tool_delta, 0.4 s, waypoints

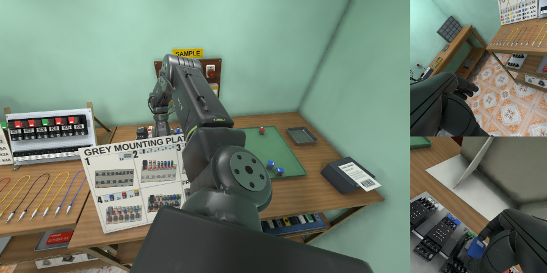R -171 534 529, 0 99 12, 13 12 -98, 13, tips 13 21 104, 13 55 104, 5 37 53, -9 36 47, -18 35 43. L -506 246 -214, 0 100 0, 97 0 -26, 81, tips 13 10 103, 18 -89 104, 3 -90 105, -11 -90 102, -24 -88 86. Base. Head -75 43. Camera 1406, 0 68 73, 100 0 0

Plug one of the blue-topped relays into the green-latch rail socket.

R500499504500500500501t500499500i500501500m500500500r501499500l500499500 L502499500500500500500 B500500500
